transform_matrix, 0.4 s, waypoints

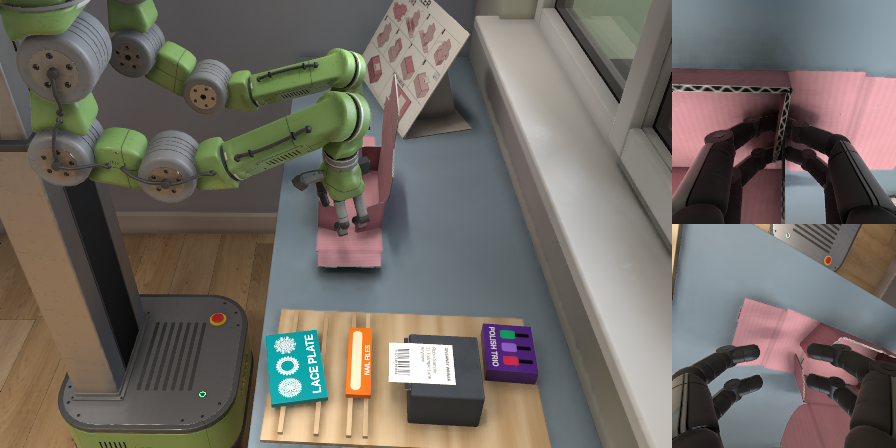R 494 -136 845, -1 21 -98, -39 90 20, 46, tips 18 -31 131, 18 31 131, -18 31 131, -18 -31 131. L 519 158 755, 8 -1 -100, 2 100 0, 0, tips 18 0 142, 18 -13 143, -18 -6 139, -18 7 139. Base. Camera 501 -1108 1623, -1 77 -64, 100 1 0
right matrix: -0.919 -0.394 -0.009 0.494 -0.387 0.898 0.209 -0.136 -0.074 0.196 -0.978 0.845; gripper: 0.046; thumb: 0.018 -0.031 0.131; index: 0.018 0.031 0.131; middle: -0.018 0.031 0.131; ring: -0.018 -0.031 0.131
left matrix: -0.997 0.016 0.077 0.519 0.016 1.000 -0.006 0.158 -0.077 -0.005 -0.997 0.755; gripper: 0.000; thumb: 0.018 0.000 0.142; index: 0.018 -0.013 0.143; middle: -0.018 -0.006 0.139; ring: -0.018 0.007 0.139
base: 0.000 0.000 0.000

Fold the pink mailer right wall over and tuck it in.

right matrix: -1.000 -0.012 -0.001 0.511 -0.012 0.974 0.226 -0.185 -0.002 0.226 -0.974 0.813; gripper: 0.045; index: 0.018 0.030 0.131; middle: -0.018 0.032 0.131
left matrix: -0.997 0.016 0.071 0.516 0.015 1.000 -0.002 0.158 -0.071 -0.001 -0.997 0.740; thumb: 0.018 -0.009 0.137; index: 0.018 0.002 0.138; middle: -0.018 0.008 0.132; ring: -0.018 -0.007 0.132
